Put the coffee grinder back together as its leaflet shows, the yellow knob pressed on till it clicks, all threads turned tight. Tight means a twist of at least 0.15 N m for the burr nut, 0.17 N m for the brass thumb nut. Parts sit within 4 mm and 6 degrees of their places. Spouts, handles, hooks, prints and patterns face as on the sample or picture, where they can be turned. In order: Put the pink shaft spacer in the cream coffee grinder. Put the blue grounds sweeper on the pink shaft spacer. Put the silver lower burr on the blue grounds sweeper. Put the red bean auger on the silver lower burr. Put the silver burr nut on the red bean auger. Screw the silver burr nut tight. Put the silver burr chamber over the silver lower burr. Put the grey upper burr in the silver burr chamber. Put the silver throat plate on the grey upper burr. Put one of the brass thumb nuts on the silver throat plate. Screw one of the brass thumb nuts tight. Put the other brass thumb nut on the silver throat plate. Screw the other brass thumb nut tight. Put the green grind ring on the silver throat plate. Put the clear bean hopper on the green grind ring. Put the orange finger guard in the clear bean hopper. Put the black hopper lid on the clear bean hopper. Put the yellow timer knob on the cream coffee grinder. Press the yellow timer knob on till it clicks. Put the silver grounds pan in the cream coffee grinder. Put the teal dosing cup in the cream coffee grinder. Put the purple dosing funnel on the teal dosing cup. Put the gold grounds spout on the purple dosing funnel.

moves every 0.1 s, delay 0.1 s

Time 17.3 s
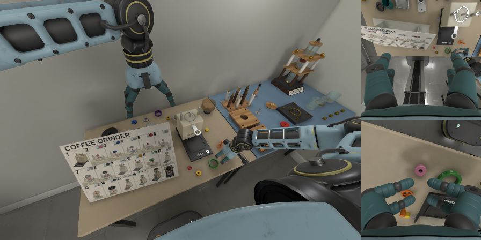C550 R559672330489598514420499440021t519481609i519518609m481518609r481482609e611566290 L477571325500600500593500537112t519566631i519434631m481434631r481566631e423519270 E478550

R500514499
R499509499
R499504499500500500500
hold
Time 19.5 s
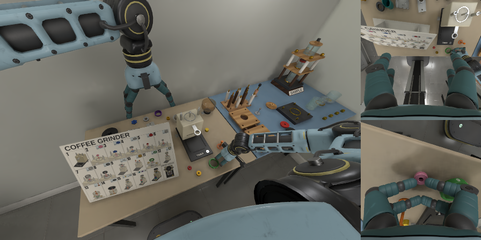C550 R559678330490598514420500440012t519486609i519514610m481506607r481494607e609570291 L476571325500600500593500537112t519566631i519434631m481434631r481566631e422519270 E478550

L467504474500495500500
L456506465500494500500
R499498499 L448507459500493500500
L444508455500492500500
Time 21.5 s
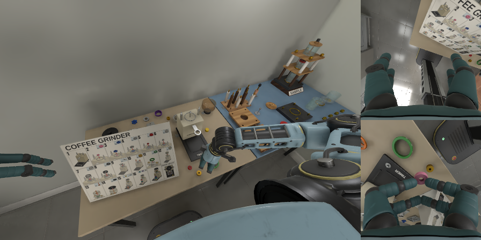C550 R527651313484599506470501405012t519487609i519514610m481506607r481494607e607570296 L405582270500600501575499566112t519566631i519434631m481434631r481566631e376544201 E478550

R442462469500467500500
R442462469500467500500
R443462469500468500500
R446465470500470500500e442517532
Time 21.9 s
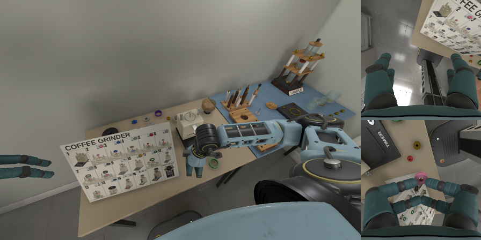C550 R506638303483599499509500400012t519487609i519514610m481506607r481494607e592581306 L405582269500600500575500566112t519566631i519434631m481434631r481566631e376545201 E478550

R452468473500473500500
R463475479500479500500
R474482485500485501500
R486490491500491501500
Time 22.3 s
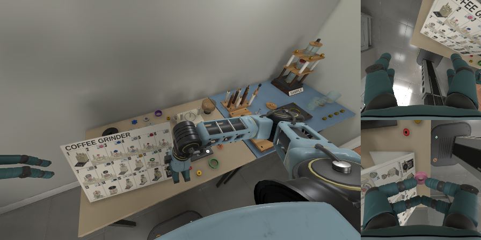C550 R494630296485599495532500405012t519487609i519514610m481506607r481494607e579583313 L405582269500600500575500566112t519566631i519434631m481434631r481566631e376545201 E478550

R494495495
hold
hold
hold
hold
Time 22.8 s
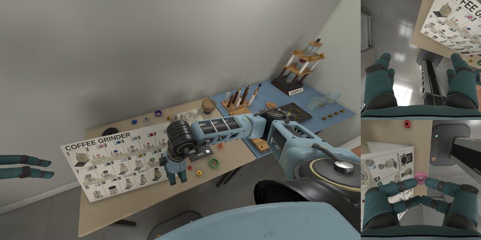C550 R491628294484599494537501407012t519487609i519514610m481506607r481494607e574584315 L405582269500600500575500566112t519566631i519434631m481434631r481566631e376545200 E478550

hold
R502500500
R502501500 L502499498
Rt500506497i500489492
hold
L501499499
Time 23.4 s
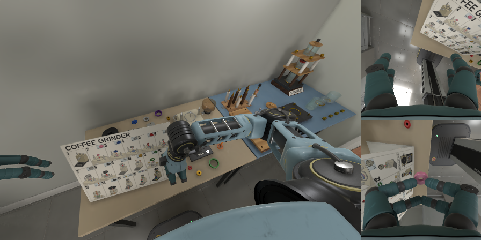C550 R492628295484599494537501407012t519487609i519514610m481506607r481494607e574584315 L405582269500600500575500566112t519566631i519434631m481434631r481566631e376545200 E478550

hold
hold
R501497499 L501497499
R501491499e500492500 L501491499e500490501
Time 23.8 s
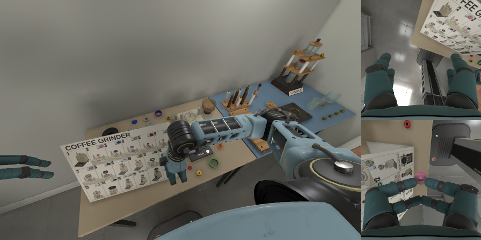C550 R492629295484599494537501407012t519486610i519514609m481506607r481494607e574584315 L405582269500600500575500566112t519566631i519434631m481434631r481566631e376545200 E478550

R501482499e500483500 L501482499e500481501
R501473500e500474500 L501473499e500472502
R501466499e499469501 L501466499e500468502
R501464499e499468501 L501464499e500467502
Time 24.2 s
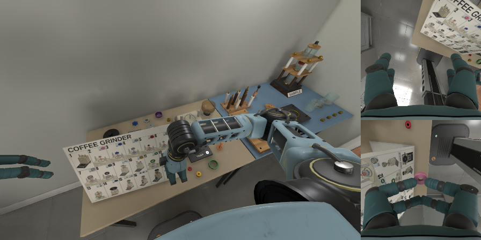C550 R492628295484599494537501407012t519486610i519514609m481506607r481494607e574585315 L405582269500600500575500566112t519566631i519434631m481434631r481566631e376546200 E478550

R501465499e499468501 L501465500e500467502
R501468500e500469500 L502468500e500468502
R501471500e500470500 L502470499e500469501
R501477500e501472499 L502476499e500472500
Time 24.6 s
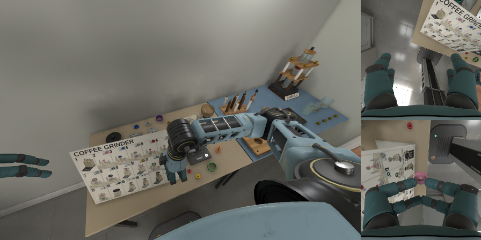C550 R492627295484599494537501407012t519486610i519514609m481506607r481494607e574584315 L405580269500600500575500566112t519566631i519434631m481434631r481566631e376545201 E478550

R501485499e501480499 L501484499e500480500
Re501489499
hold
hold
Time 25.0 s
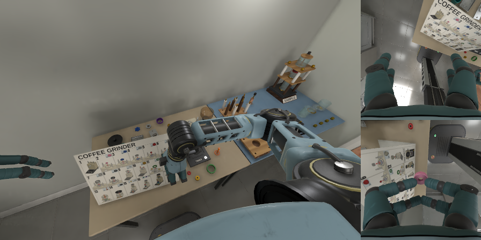C550 R492629295484599494537501407012t519486610i519514609m481506607r481494607e574584315 L405582269500600500575500566112t519566631i519434631m481434631r481566631e376545200 E478550

hold
hold
hold
B504497500
B512492500
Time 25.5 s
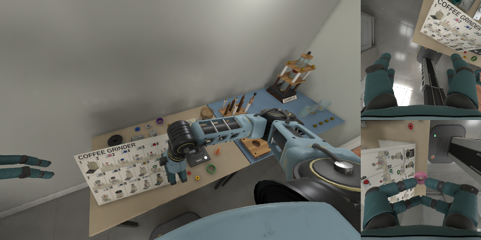C550 R492629295484599494537501407012t519486610i519514609m481506607r481494607e574584315 L405582269500600500575500566112t519566631i519434631m481434631r481566631e376545200 E478550

B523485500
R502501504499500500500 B532478501
Ri500490493 B540473501
R502501504 B546468501
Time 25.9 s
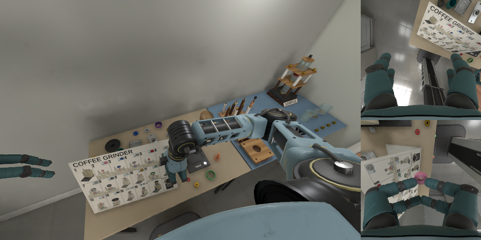C550 R492628296484599495537501407012t519486610i519514609m481506607r481494607e575584314 L405582270500600501575500566112t519566631i519434631m481434631r481566631e376544200 E478550

B551465500
B555463501
R501499499 B556462501
B556462501
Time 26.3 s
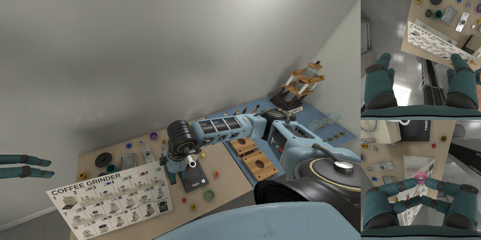C550 R492629295484599494537500407012t519486610i519514609m481506607r481494607e574584311 L405582269500600500575500566112t519566631i519434631m481434631r481566631e375544197 E478550

B553463501
B550466501
B544470500
B537475500
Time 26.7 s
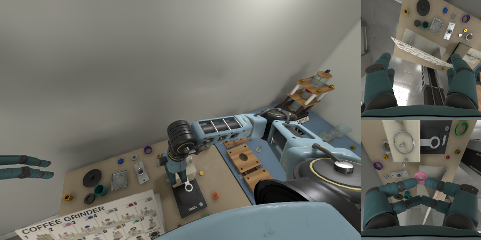C551 R492629294484599494537500407012t519486610i519514609m481506607r481494607e574584311 L405582269500600500575500566112t519566631i519434631m481434631r481566631e375545196 E478550

B528481500
B519487501
B510494500
hold
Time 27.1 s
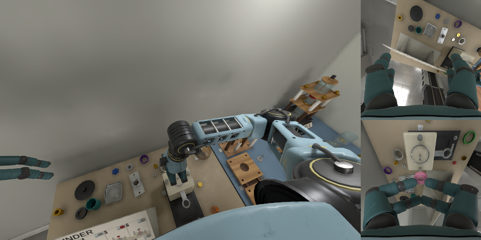C551 R492629294484599494537500407012t519486610i519514609m481506607r481494607e574584312 L405582268500600500575500566112t519566631i519434631m481434631r481566631e376545198 E478550

hold
hold
hold
hold
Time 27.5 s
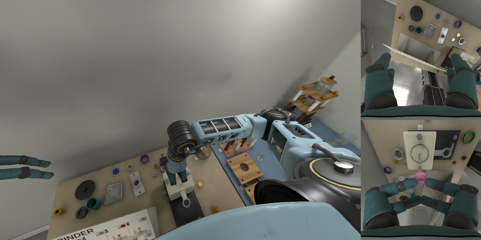C550 R492628295484599494537500407012t519486610i519514609m481506607r481494607e575584315 L405582269500600500575500566112t519566631i519434631m481434631r481566631e377545201 E478550

hold
hold
hold
hold
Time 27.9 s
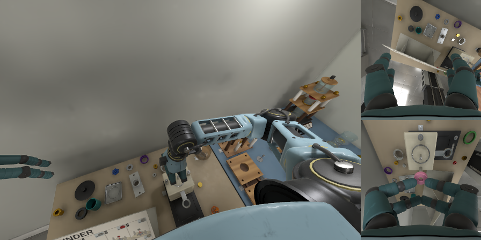C550 R492628295484599494537500407012t519486610i519514609m481506607r481494607e574584314 L405582269500600500575500566112t519566631i519434631m481434631r481566631e376545200 E478550

E512507
E537521
E566536
E581545
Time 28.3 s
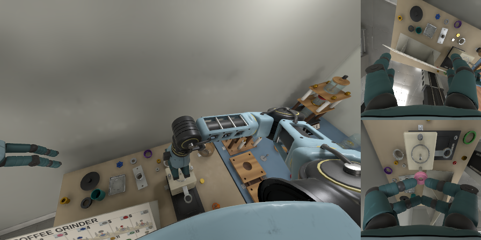C554 R499627296484599496526500403012t519486610i519514609m481506607r481494607e584583306 L410581281500600500582500557112t519566631i519434631m481434631r481566631e373543216 E485554

E574541
E548526
Rm500496496r500504496
Rm500497496r500503496
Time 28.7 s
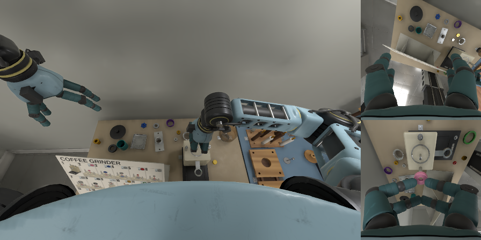C562 R515625296483599500502500400012t519486610i519514609m481506607r481494607e599580286 L424579303500600500593500535112t519566631i519434631m481434631r481566631e373541249 E499561

Rt500507495i500491494m500496496r500504496
Rm500498496r500502496
Rm500497497r500503497
hold
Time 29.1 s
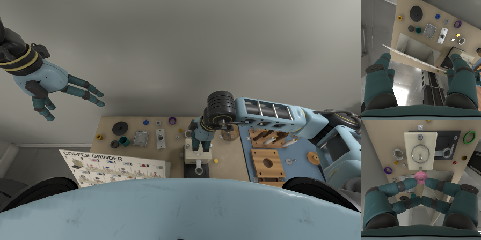C562 R516625296483599500500500400012t519487609i519514610m481506606r481494606e600580284 L425579304500600500594500534112t519566631i519434631m481434631r481566631e373541251 E500562

R501501499
R501504499m500496498r500504498
R501509499i500490493
R501518500
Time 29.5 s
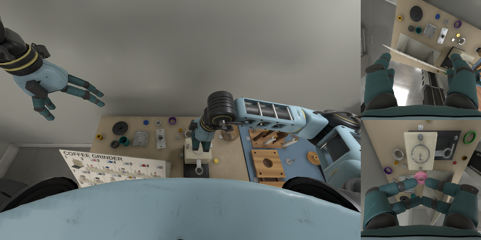C562 R516626296483599500500500400012t519487609i519514610m481506606r481494606e600580284 L425579304500600500594500534112t519566631i519434631m481434631r481566631e373541251 E500562

R502526500
R502532501t500506496m500495498r500505498
R503532500
R502526500
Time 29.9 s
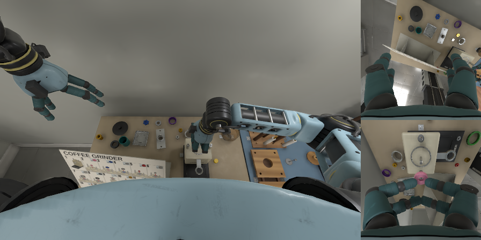C562 R516633297483599500500500400012t519487609i519514610m481506607r481494607e600582282 L425579304500600500594500534112t519566631i519434631m481434631r481566631e373541251 E500562

R502518500
R501510499
R501505499
hold
